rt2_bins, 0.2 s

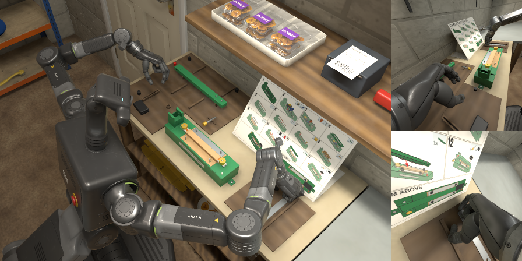R 605 -319 805, -8 9 -99, 64 -76 -12, 27, tips 17 18 106, 16 76 107, 6 44 74, -10 40 66, -22 39 59. L 418 310 948, -12 -51 -85, -85 49 -18, 35, tips 15 -22 124, 23 -72 125, 6 -72 125, -10 -40 66, -22 -39 59. Base. Camera -15 -746 2000, 32 55 -77, 86 -51 0

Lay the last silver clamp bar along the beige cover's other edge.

0 116 124 128 128 127 155 186 128 128 128 128 128 128 128 128 128 128 128 128 128 128 128 128 128 128 128 128 128 162 128 128 128 128 128 128 128 128 128 128 128 128 128 128 128 128 128 128
